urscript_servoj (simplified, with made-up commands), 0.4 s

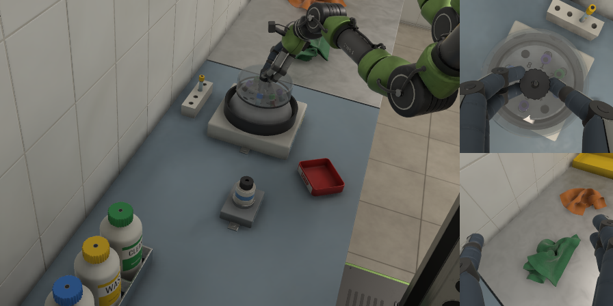R joints 58 -3 113 56 -70 57, 453 -606 360, 60 -60 -54, -72 -69 -4, 126, tips 0 -75 146, 12 74 147, -12 74 147. L joints -47 14 78 -8 -47 150, 521 -145 188, 42 20 -89, 36 -93 -4, 26, tips 0 21 144, 12 -21 146, -12 -22 146. Torso joints 830. Base. Camera 295 1102 973, 18 -74 -65, -94 -32 11
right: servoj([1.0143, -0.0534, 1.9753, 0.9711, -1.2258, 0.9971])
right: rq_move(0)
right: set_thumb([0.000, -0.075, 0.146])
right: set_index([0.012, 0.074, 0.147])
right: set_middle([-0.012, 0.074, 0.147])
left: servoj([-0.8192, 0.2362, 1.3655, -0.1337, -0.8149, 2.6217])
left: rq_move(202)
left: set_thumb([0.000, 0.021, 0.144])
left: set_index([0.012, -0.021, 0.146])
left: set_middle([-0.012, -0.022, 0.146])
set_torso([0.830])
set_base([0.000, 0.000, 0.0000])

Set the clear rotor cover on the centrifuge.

left: servoj([-0.8182, 0.2386, 1.3378, -0.1349, -0.7883, 2.6240])
left: rq_move(232)
left: set_thumb([0.000, -0.005, 0.133])
left: set_index([0.012, 0.001, 0.137])
left: set_middle([-0.012, 0.001, 0.136])
set_base([0.000, 0.000, -0.0001])
